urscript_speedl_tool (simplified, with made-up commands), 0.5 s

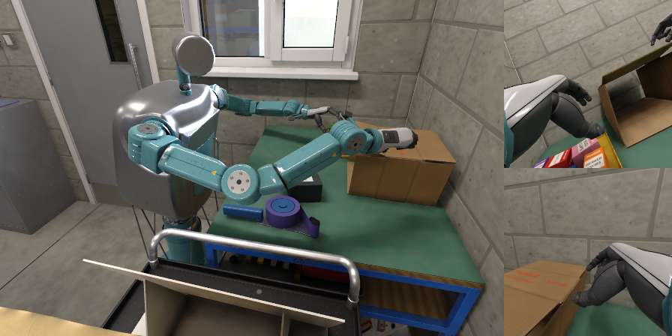R 407 348 717, 47 63 61, 88 -36 -31, 36, tips 15 11 125, 15 81 125, 6 44 74. L 347 447 1128, 56 64 -52, -67 73 16, 54, tips 15 -12 124, 21 -81 125, 4 -82 125. Base. Camera 1409, -1 49 87, 100 3 0

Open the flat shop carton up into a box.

right: speedl(in_tool([-0.039, -0.027, 0.050, -0.12, -0.09, -0.09]), a=5)
right: rq_move(159)
right: set_thumb([0.000, 0.000, 0.000])
right: set_index([0.000, 0.000, 0.000])
right: set_middle([0.000, 0.000, 0.000])
left: speedl(in_tool([-0.037, -0.056, 0.071, 0.15, 0.03, -0.05]), a=5)
left: rq_move(111)
left: set_thumb([0.000, 0.000, 0.000])
left: set_index([0.000, 0.000, 0.000])
left: set_middle([0.000, 0.000, 0.000])
set_base([0.000, 0.000, 0.000])
